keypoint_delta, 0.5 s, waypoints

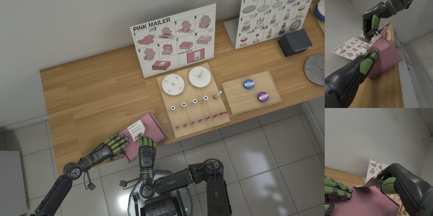R -103 919 65, -19 58 79, 15 -78 61, 0, tips 17 59 115, 22 62 128, 4 45 122, -12 47 119, -28 50 109. L -244 1027 11, 31 93 22, -76 38 -53, 30, tips 55 -104 74, 27 -144 97, 4 -154 102, -18 -145 98, -39 -123 85. Base. Camera 1050, 0 97 22, 100 0 0

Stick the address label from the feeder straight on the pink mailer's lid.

R506509495501500499501500499t510520484i498471488m500502501r500500500l500501500 L501504501499499497493505493t500500500i500501499m501507507r500504504 B500500500
